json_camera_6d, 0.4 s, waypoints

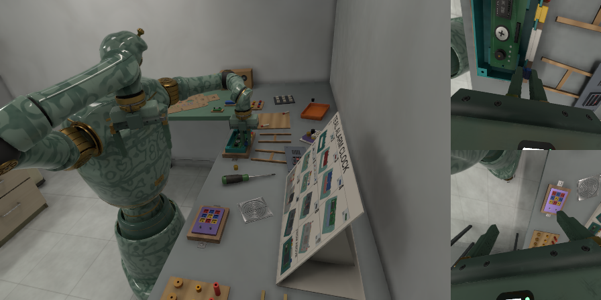R -212 -6 689, 11 85 52, 98 -19 10, 110. L 90 -36 1096, 13 85 52, 96 2 -28, 14. Base. Camera 1404, -12 -85 -51
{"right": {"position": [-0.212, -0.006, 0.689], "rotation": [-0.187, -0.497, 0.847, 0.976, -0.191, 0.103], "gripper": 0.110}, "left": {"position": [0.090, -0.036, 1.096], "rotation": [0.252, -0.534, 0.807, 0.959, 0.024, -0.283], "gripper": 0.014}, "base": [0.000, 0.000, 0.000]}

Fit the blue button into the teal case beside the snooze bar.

{"right": {"position": [-0.212, -0.006, 0.689], "rotation": [-0.187, -0.497, 0.847, 0.976, -0.191, 0.103], "gripper": 0.110}, "left": {"position": [0.091, -0.034, 1.097], "rotation": [0.255, -0.533, 0.807, 0.958, 0.026, -0.285], "gripper": 0.009}, "base": [0.000, 0.000, 0.000]}
